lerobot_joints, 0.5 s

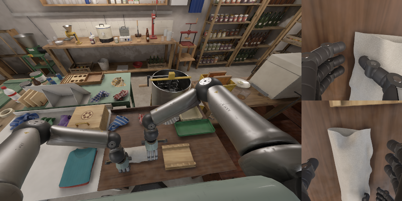R joints 84 11 -122 108 -60 -16 5, 366 -38 100, 0 -1 -100, -100 -1 0, 111, tips 0 -65 145, 23 63 147, 0 63 147, -23 64 147. L joints 66 33 -116 115 -60 -37 -12, 309 140 39, 3 0 -100, 100 0 3, 22, tips 0 21 145, 23 -19 147, 0 -19 147, -23 -19 147. Torso joints 891. Base. Camera 135 -8 818, 68 -8 -73, -11 -99 0
{"right_j1.pos": 84.2, "right_j2.pos": 10.5, "right_j3.pos": -122.2, "right_j4.pos": 108.3, "right_j5.pos": -60.4, "right_j6.pos": -15.6, "right_j7.pos": 5.0, "right_grip.pos": 88, "right_thumb_x.pos": 0.0, "right_thumb_y.pos": -65.5, "right_thumb_z.pos": 145.2, "right_index_x.pos": 23.0, "right_index_y.pos": 63.1, "right_index_z.pos": 147.2, "right_middle_x.pos": 0.0, "right_middle_y.pos": 63.1, "right_middle_z.pos": 147.0, "right_ring_x.pos": -23.0, "right_ring_y.pos": 63.5, "right_ring_z.pos": 146.9, "left_j1.pos": 65.5, "left_j2.pos": 33.0, "left_j3.pos": -116.4, "left_j4.pos": 115.5, "left_j5.pos": -60.2, "left_j6.pos": -36.8, "left_j7.pos": -12.2, "left_grip.pos": 17, "left_thumb_x.pos": 0.0, "left_thumb_y.pos": 20.5, "left_thumb_z.pos": 145.1, "left_index_x.pos": 23.0, "left_index_y.pos": -18.8, "left_index_z.pos": 146.8, "left_middle_x.pos": 0.0, "left_middle_y.pos": -18.7, "left_middle_z.pos": 146.8, "left_ring_x.pos": -23.0, "left_ring_y.pos": -18.5, "left_ring_z.pos": 146.7, "t1.pos": 890.7, "forward.pos": 0.0, "left.pos": 0.0, "turn_left.pos": 0.0}

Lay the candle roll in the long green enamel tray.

{"right_j1.pos": 84.3, "right_j2.pos": 10.9, "right_j3.pos": -122.2, "right_j4.pos": 107.4, "right_j5.pos": -60.2, "right_j6.pos": -15.1, "right_j7.pos": 3.8, "right_grip.pos": 88, "right_thumb_x.pos": 0.0, "right_thumb_y.pos": -66.2, "right_thumb_z.pos": 145.2, "right_index_x.pos": 23.0, "right_index_y.pos": 63.5, "right_index_z.pos": 147.1, "right_middle_x.pos": 0.0, "right_middle_y.pos": 63.4, "right_middle_z.pos": 146.9, "right_ring_x.pos": -23.0, "right_ring_y.pos": 63.9, "right_ring_z.pos": 146.8, "left_j1.pos": 64.5, "left_j2.pos": 32.7, "left_j3.pos": -116.6, "left_j4.pos": 114.8, "left_j5.pos": -59.7, "left_j6.pos": -36.4, "left_j7.pos": -12.6, "left_grip.pos": 17, "left_thumb_x.pos": 0.0, "left_thumb_y.pos": 20.4, "left_thumb_z.pos": 145.2, "left_index_x.pos": 23.0, "left_index_y.pos": -18.7, "left_index_z.pos": 146.7, "left_middle_x.pos": 0.0, "left_middle_y.pos": -19.0, "left_middle_z.pos": 146.9, "left_ring_x.pos": -23.0, "left_ring_y.pos": -18.6, "left_ring_z.pos": 146.5, "t1.pos": 890.7, "forward.pos": 0.1, "left.pos": 0.0, "turn_left.pos": 0.0}
